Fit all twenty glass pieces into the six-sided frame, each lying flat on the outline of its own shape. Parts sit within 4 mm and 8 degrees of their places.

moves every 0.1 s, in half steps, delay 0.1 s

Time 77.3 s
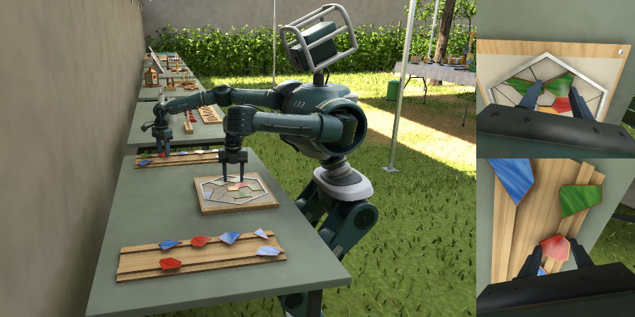C520 R408642675499600501431499572054e482571677 L493641592499600500600501501053e501562521

hold
R498500500500500500490
hold
hold
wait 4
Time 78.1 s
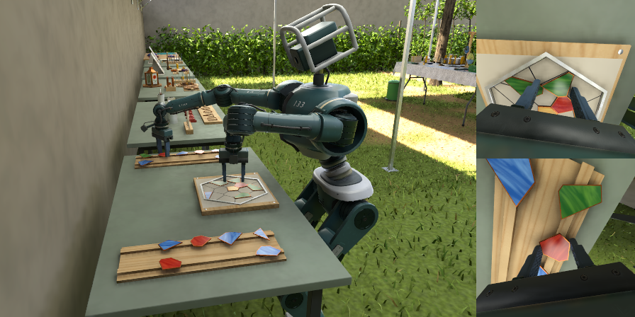C520 R408643675499600501431499572054e482571677 L493641592499600500600501501059e501562521

hold
R500502500
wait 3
L498496500
L502486498500500498460
L515482481500500498460
L531484466500500500460
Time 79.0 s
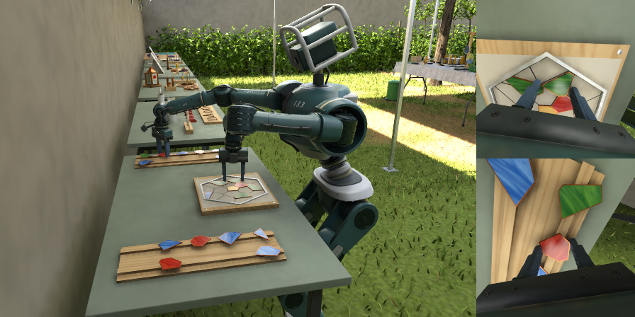C520 R408643675499600501431499572054e482571677 L494639591500600500600500501045e502561519

L534496462500500500468
L529504468
L517506481
hold
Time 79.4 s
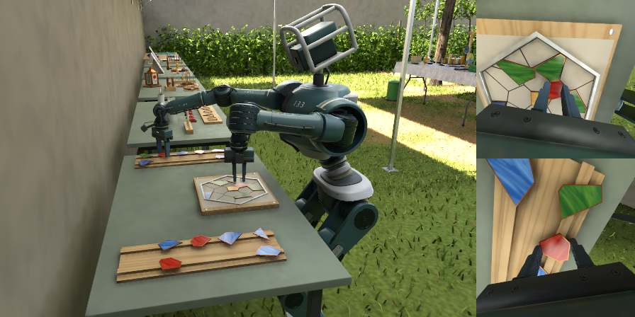C520 R408643675499600501431499572054e482571677 L500638585500600500600500501013e503559513

hold
hold
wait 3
L500504500
L500508500
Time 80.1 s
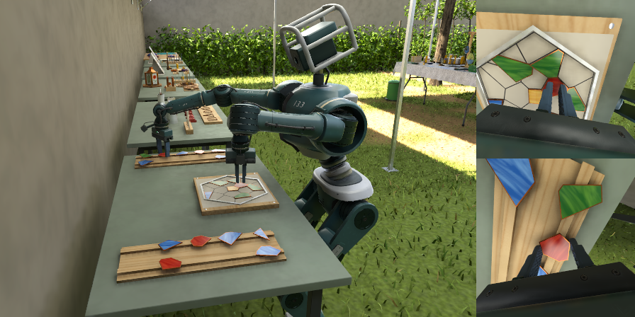C520 R408643675499600501431499572054e482571677 L500639585500600500600500501013e503560513

L500512500
L500510500
L498506502
L499502504
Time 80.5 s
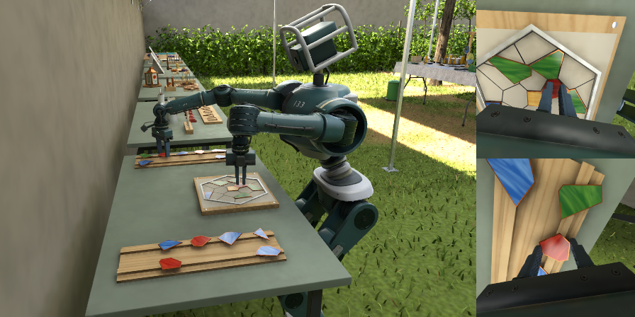C520 R408643675499600501431499572054e482571677 L500641585500600500600500501013e503561513

L499500506
L499500504
hold
L500498500
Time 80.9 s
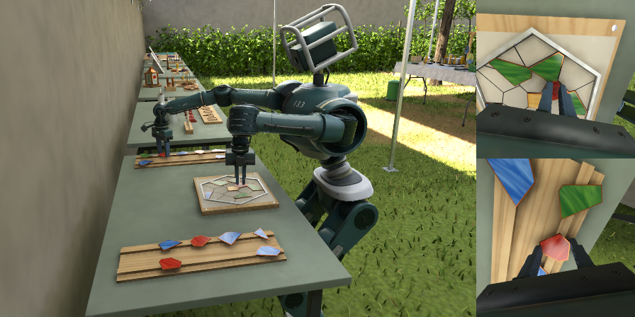C520 R408643675499600501431499572054e482571677 L500641585500600500600500501013e503561514

L500490500
L498482502500500500540
L494486509500500500540
L487494521500500500540
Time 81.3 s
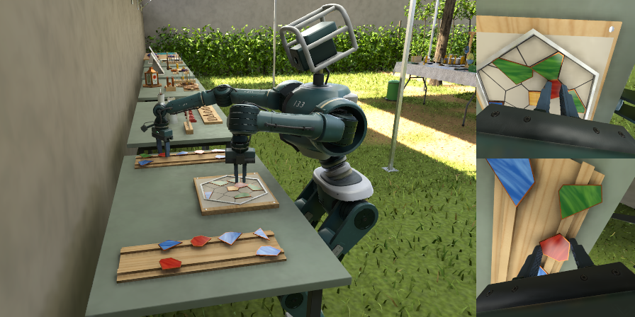C520 R408643675499600501431499572054e482571677 L499638586500600500600500501026e503560515

L483500531500500500540
L480500534500500500537
L483500529
L489500520
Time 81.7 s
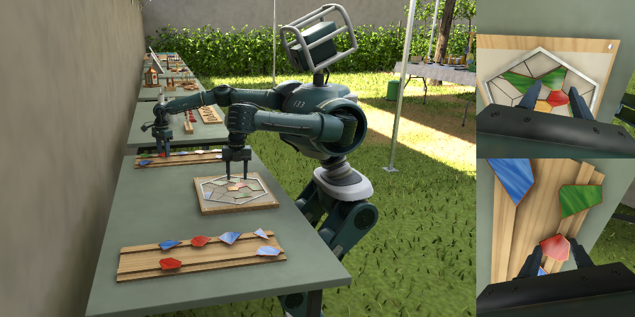C520 R408643675499600501431499572054e482571677 L495638593500600500600500501062e501561521

L495502509
hold
L498500500
hold
hold
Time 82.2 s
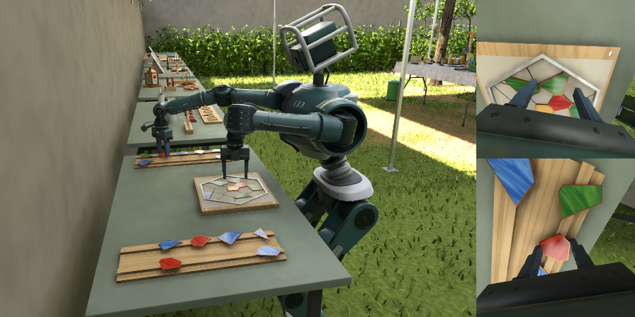C520 R408643675499600501431499572054e482571677 L495638594500600500600500501072e501561522

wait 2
L513498479500500500460
L525496459500500500460
L526500453500500500460e511484457
L522506462500500500460
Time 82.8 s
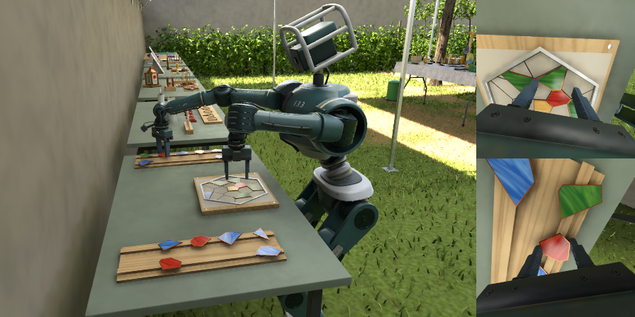C520 R408643675499600501431499572054e482571677 L498638589500600500600500501057e503559516

L512506478500500500460
hold
hold
hold
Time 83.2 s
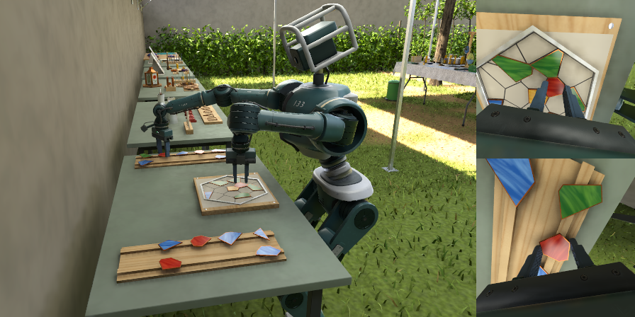C520 R408643675499600501431499572054e482571677 L500638585500600500600500501016e503559513

hold
hold
hold
L500504500
L500508500
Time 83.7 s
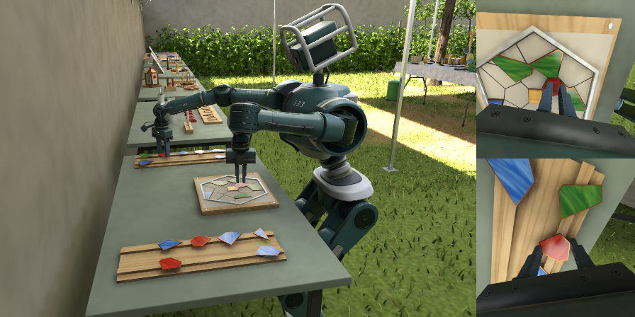C520 R408643675499600501431499572054e482571677 L500639585500600500600500501012e503559513

L500512500
L498510500
L499506504
L499502506
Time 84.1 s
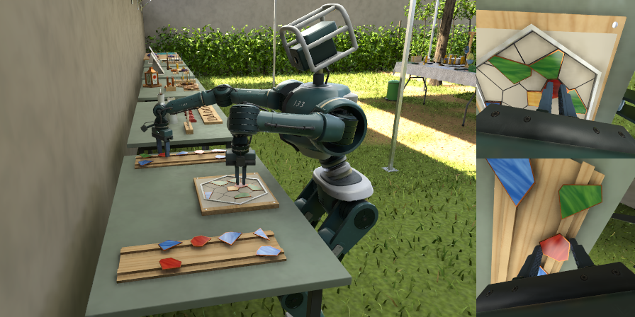C520 R408643675499600501431499572054e482571677 L500641585500600500600500501012e503560514

L499500506
L497500505
hold
L500498502
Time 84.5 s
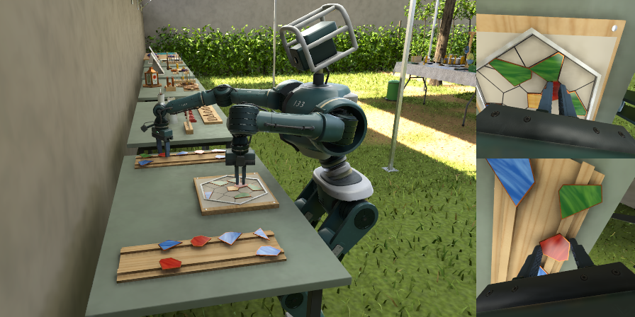C520 R408643675499600501431499572054e482571677 L499641586500600500600500501012e503560515

L500490502
L498482502500500500540
L493486507500500500540
L489494518500500500540
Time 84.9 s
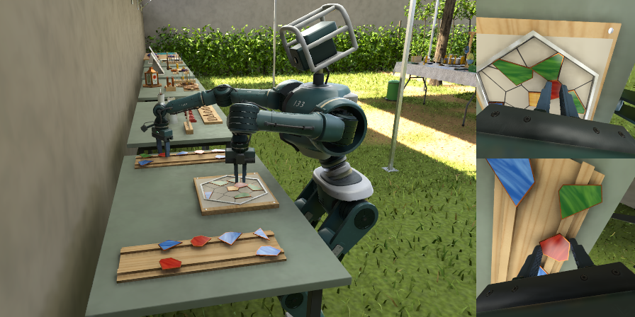C520 R408643675499600501431499572054e482571677 L499638587500600500600500501030e503559515

L483500529500500500540
L480500534500500500537
L483500529
L489500520
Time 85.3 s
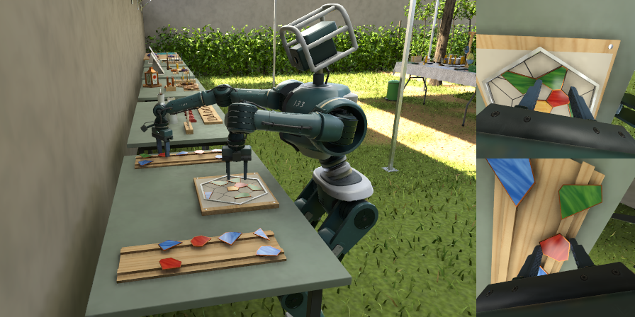C520 R408643675499600501431499572054e482571677 L495638593500600500600500501062e501560521

hold
L498500502
hold
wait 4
L514496524500500500460
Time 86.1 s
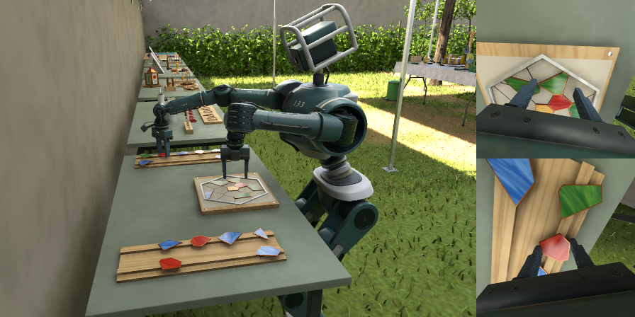C520 R408643675499600501431499572054e482571677 L495638594500600500600500501072e501561522

L529494548500500500460
L534498555500500500460
L526506544500500500460
L515508526500500500460
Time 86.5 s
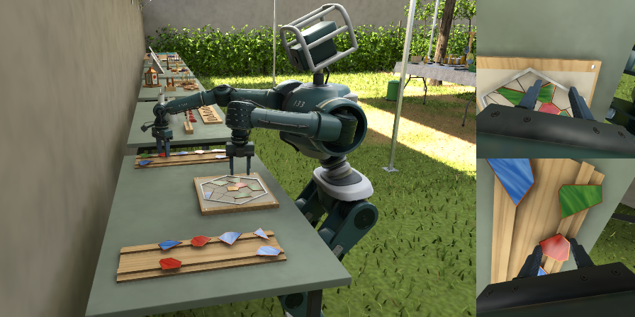C520 R408643675499600501431499572054e482571677 L501638603500600500600500501044e500561531

hold
hold
hold
hold
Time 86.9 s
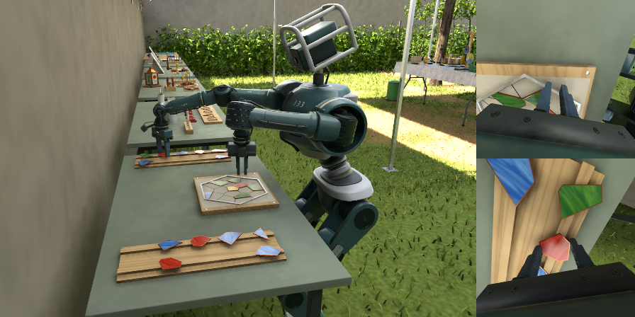C520 R408643675499600501431499572054e482571677 L501638605500600500600500501013e500561532

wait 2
L500502500
L500506500
L500508500
L500508500
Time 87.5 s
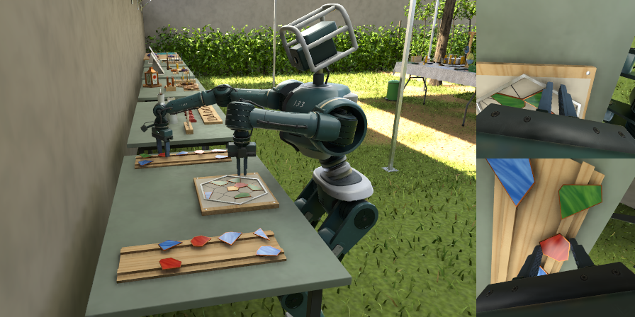C520 R408643675499600501431499572054e482571677 L501640605500600500600500501013e500562532

L499506496
L499504494
L499500492
L497500494
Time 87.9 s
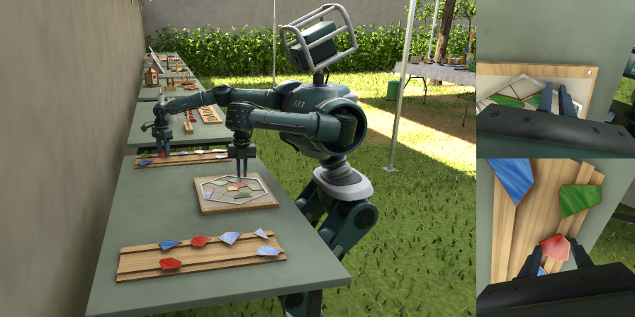C520 R408643675499600501431499572054e482571677 L501640604500600500600500501013e500562532

L497500496
hold
L500492500
L500486498500500500540
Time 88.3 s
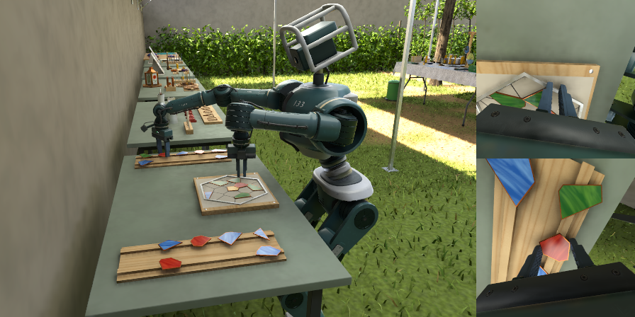C520 R408643675499600501431499572054e482571677 L501640603500600500600500501013e500562531

L494488489500500500540
L486494478500500500540
L478500467500500500540
L475500462500500500537
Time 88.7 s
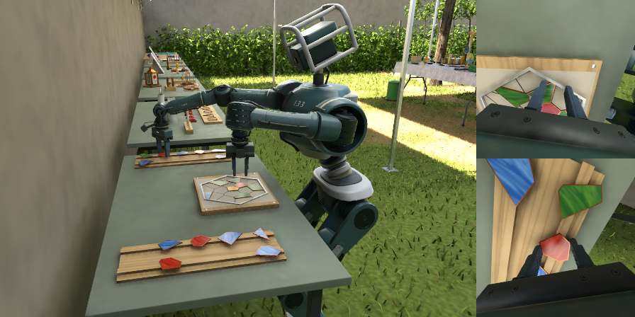C520 R408643675499600501431499572054e482571677 L498638599500600500600500501044e501561527

L480500467
L486500476
hold
hold
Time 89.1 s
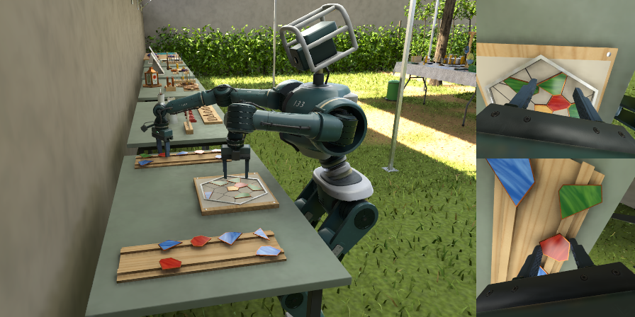C520 R408643675499600501431499572054e482571677 L495638594500600500600500501072e501561522

L500500500
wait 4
L493496497500480500482
L484492493500458500500
L478492490500436500500
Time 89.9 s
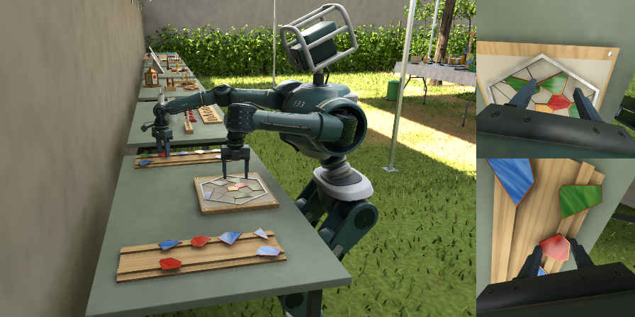C520 R408643675499600501431499572054e482571677 L494637593500600500599500510065e501560521

L474496488500422500500e503488495
L471500487500416500500
L471500487500414500500
L471500487500414500500
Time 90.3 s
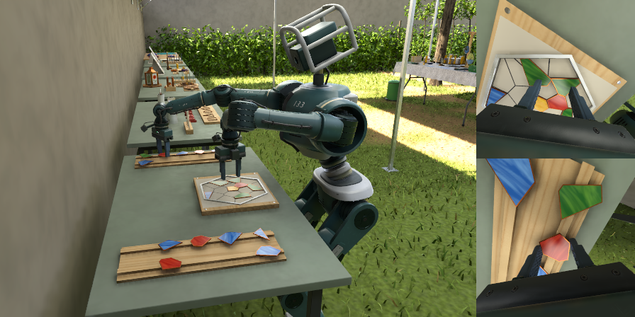C520 R408643675499600501431499572054e482571677 L489637591500600500579500561054e502559520

L473502486500416500500
L473506486500420500500
L476508488500428500500
L482506491500444500500
